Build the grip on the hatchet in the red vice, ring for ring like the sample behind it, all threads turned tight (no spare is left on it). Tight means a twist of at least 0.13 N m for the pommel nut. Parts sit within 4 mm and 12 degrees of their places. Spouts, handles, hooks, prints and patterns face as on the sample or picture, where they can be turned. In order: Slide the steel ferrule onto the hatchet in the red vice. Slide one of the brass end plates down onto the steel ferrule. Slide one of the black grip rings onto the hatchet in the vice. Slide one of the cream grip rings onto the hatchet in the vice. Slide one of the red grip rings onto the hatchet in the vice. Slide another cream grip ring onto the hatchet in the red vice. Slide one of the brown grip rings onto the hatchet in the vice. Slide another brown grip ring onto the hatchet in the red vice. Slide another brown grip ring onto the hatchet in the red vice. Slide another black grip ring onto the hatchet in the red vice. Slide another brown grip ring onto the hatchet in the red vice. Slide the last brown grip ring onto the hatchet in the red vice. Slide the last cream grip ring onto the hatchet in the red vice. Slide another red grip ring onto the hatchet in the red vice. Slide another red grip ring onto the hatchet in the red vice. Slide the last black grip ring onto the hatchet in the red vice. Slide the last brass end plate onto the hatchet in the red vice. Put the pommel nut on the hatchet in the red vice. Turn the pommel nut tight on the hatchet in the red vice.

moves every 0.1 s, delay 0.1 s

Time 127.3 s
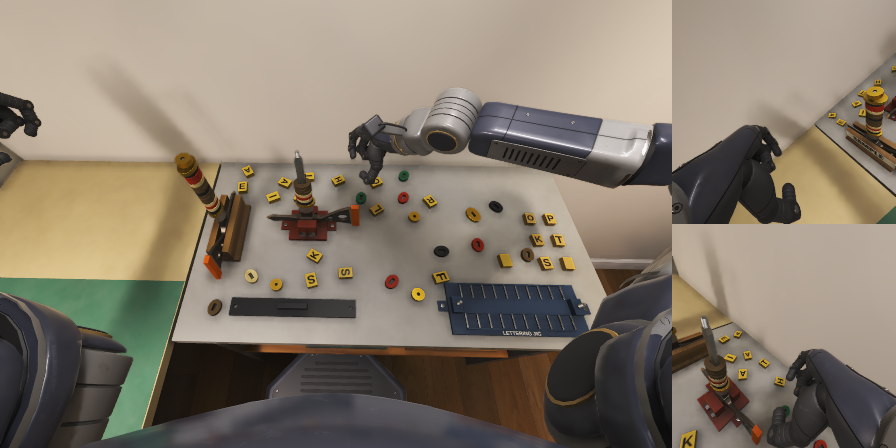C560 R516617349468594489467500594026t517519607i516574608m506544570r490541562l479540556e610556292 L379583330509600499480500402026t516481607i516425608m506456574r490460566l479461559e379580247 E501560

R552507504501499497500r500500502e521503473
R550512495501499497500m500500501e520505470
R547517486501499497500r500499501l500500501e520507466
R541521476501499497500r500499501
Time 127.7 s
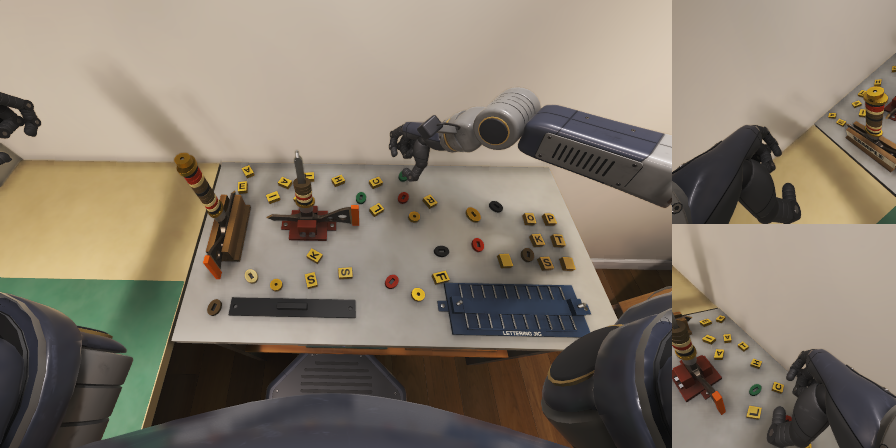C560 R539620351472595490466500594025t517519607i516574607m506543574r490541564l478540558e620556279 L379583330509600498480500402026t516481607i516425608m506456574r490460566l479461559e379580247 E501560

R536524469501500496500
R532526466502500496500r500500501l501499501
R529527464501499497500r500500501e511509460
R527529464501499497500e508507462
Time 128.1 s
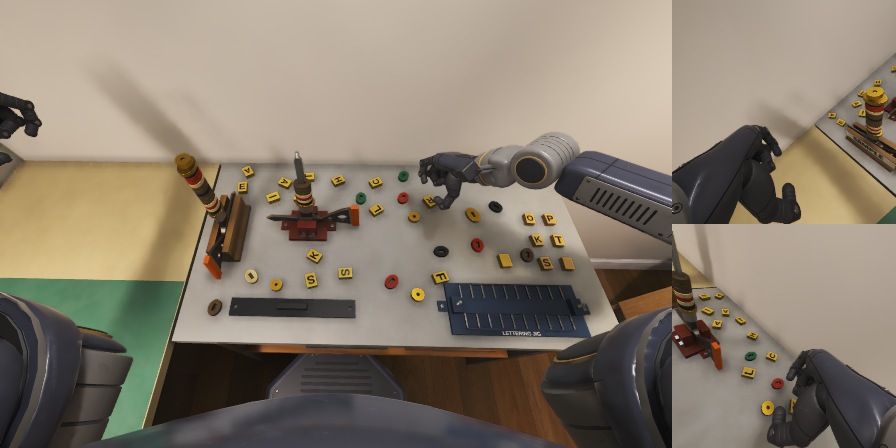C560 R555631339477597492466500594025t517520607i516574607m506544574r490540565l478540559e627561262 L379584330509600499480500402026t516481607i516425608m506456574r490460566l479461559e379580247 E501560

R526531466501499497500e505507465
R522535471501499497500e502512471
R517537477501499497500e499516480
R510531487e499513491
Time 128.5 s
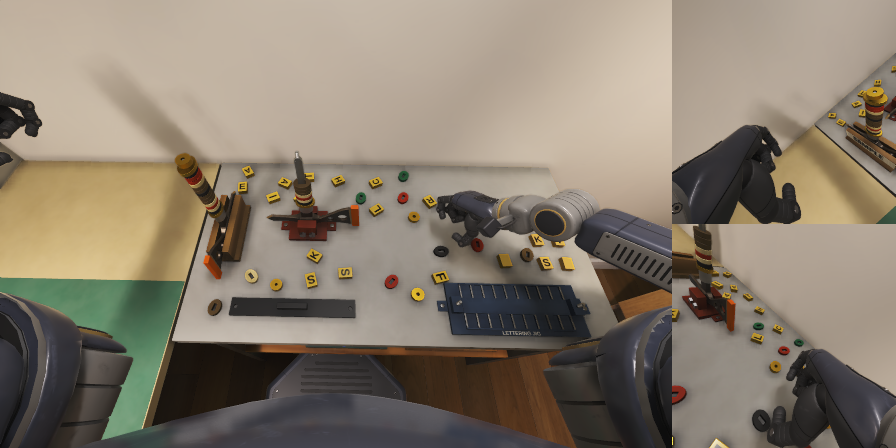C560 R566645325481598493464499593024t517520607i516574607m506544574r490540566l479539560e629565246 L379584330509600499480500402026t516481607i516425608m506456574r490460566l479461559e379580247 E501560

R504520495500500499500e498511499
R502510499500500499500
R501504499500500499500
R500501499
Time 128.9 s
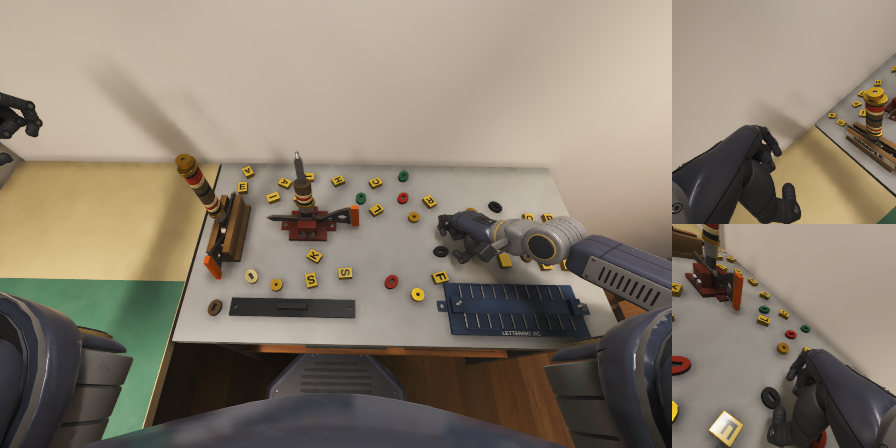C560 R569655321483598494464500593024t517520607i516574607m506544574r490540566l479539560e628570243 L379584330509600498480500402026t516481607i516425608m506456574r490460566l479461559e379581247 E501560

R500500499
hold
hold
R499504498
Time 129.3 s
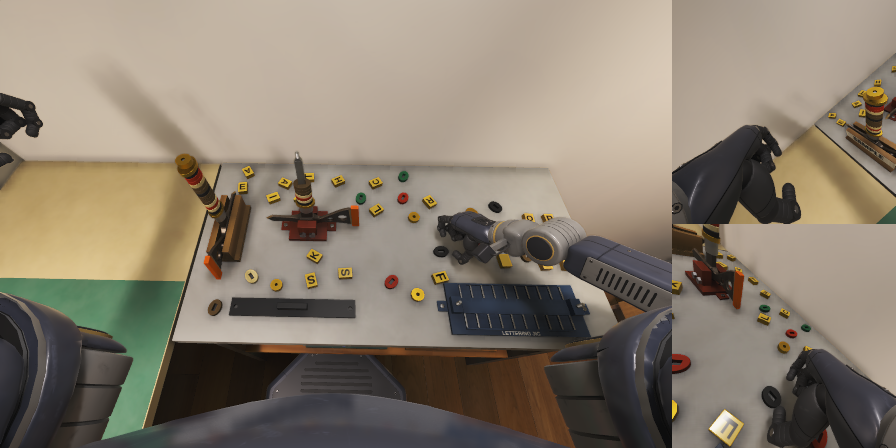C560 R569656321484598494464500593024t517520607i516574607m506544574r490540566l479539560e628571243 L379584330509600499480500402026t516481607i516425608m506456574r490460566l479461559e379581247 E501560

R496510497
R495515497
R496517498
R498515498
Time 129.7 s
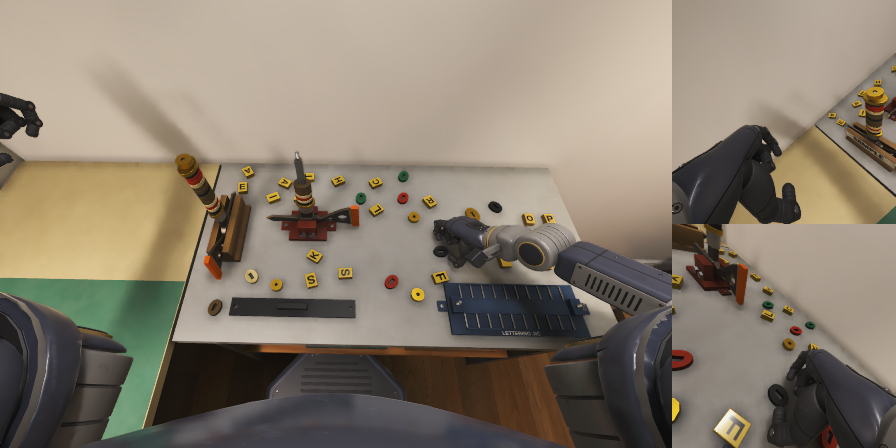C560 R568661321484598494464500593024t517520607i516574607m506544574r490540566l479539560e627575243 L379584330509600499480500402026t516481607i516425608m506456574r490460566l479461559e379581247 E501560

R499511499
R500505499
hold
Rt500499500
hold
